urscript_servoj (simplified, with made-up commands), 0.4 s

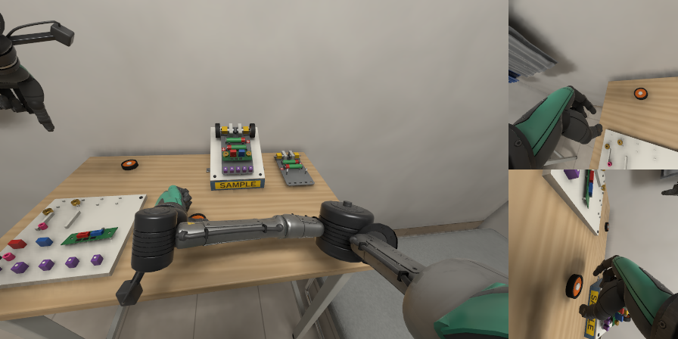R joints 69 19 -75 116 6 -104 21, 499 -12 900, 43 -57 -70, 80 59 0, 44, tips 15 7 124, 15 87 125, 6 44 74, -10 40 66, -21 39 60. L joints 107 32 -71 62 54 -90 51, 699 266 1083, 0 0 -100, -88 -47 0, 12, tips 15 -28 124, 15 -66 125, 6 -44 74, -10 -40 66, -21 -39 59. Torso joints 201. Base. Head -20 26. Camera 165 -32 1264, 75 -31 -58, -34 -94 6
right: servoj([1.2007, 0.3361, -1.3108, 2.0267, 0.1081, -1.8078, 0.3719])
right: rq_move(139)
right: set_thumb([0.015, 0.007, 0.124])
right: set_index([0.015, 0.087, 0.125])
right: set_middle([0.006, 0.044, 0.074])
right: set_ring([-0.010, 0.040, 0.066])
right: set_little([-0.021, 0.039, 0.060])
left: servoj([1.8641, 0.5645, -1.2358, 1.0788, 0.9390, -1.5739, 0.8863])
left: rq_move(223)
left: set_thumb([0.015, -0.028, 0.124])
left: set_index([0.015, -0.066, 0.125])
left: set_middle([0.006, -0.044, 0.074])
left: set_ring([-0.010, -0.040, 0.066])
left: set_little([-0.021, -0.039, 0.059])
set_torso([0.201])
set_base([0.000, 0.000, 0.0000])
set_head([-0.3561, 0.4529])

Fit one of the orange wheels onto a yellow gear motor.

right: servoj([1.1748, 0.3487, -1.3299, 2.0209, 0.0862, -1.7794, 0.3863])
right: set_ring([-0.010, 0.041, 0.066])
left: rq_move(222)
left: set_ring([-0.010, -0.040, 0.065])
left: set_little([-0.021, -0.040, 0.059])
set_base([0.000, 0.000, -0.0002])
